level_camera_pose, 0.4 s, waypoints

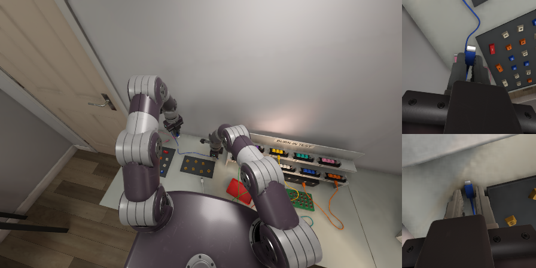R 97 886 453, 7 100 -3, -30 0 -95, 21. L -147 709 518, 2 100 -1, -76 1 -66, 14. Base. Camera 904, 0 81 59, 100 0 0
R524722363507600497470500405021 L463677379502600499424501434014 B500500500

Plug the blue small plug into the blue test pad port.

R524723363507600498470500405021 L463677379502600499424501434000
